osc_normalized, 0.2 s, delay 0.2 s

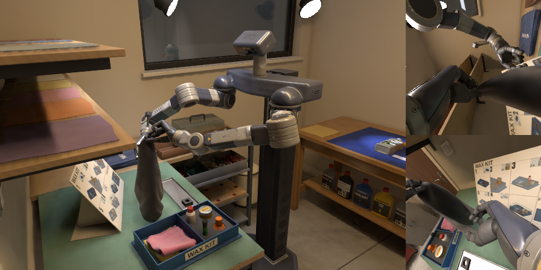R 544 -146 1032, -13 88 -47, 99 6 -16, 30, tips 15 25 124, 23 69 125, 6 70 125, -10 40 66, -21 39 59. L 580 -39 1165, 79 -55 -27, 40 80 -45, 0, tips 16 -40 126, 24 -52 126, 7 -48 126, -10 -43 56, -22 -41 51. Base. Camera 955 988 1576, -49 -80 -35, -85 53 -3

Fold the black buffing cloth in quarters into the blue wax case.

[-0.012, 0.069, -0.033, 0.000, 0.000, 0.000, 0.38, 0.000, 0.000, 0.000, 0.000, 0.000, 0.000, 0.000, 0.000, 0.000, 0.000, 0.000, 0.000, 0.000, 0.000, 0.000, 0.000, 0.002, 0.000, 0.000, 0.000, 0.000, 1.00, 0.000, 0.000, 0.000, 0.000, 0.000, 0.000, 0.000, 0.000, 0.000, 0.000, 0.000, 0.000, 0.000, 0.000, 0.000, 0.000, 0.000, 0.000]
